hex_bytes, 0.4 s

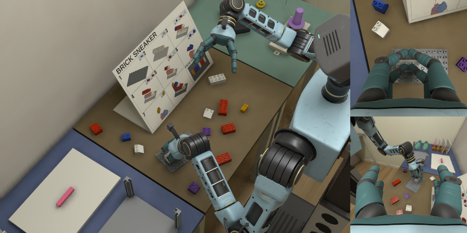R 111 1151 987, -29 28 -92, -95 -3 30, 112, tips 19 -66 131, 19 66 131, -19 66 131, -19 -66 131. L -38 1394 804, -36 83 43, 77 0 64, 0, tips 19 6 131, 19 -8 132, -19 -9 131, -19 7 131. Base. Camera 1446, -2 83 56, 100 2 0

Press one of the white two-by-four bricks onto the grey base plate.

8008008008008008000008008008008008008008008008008008008007D27F785080280B7FFFFF8007DF7E880082B7E580083E7EA8007DD7EC800800800
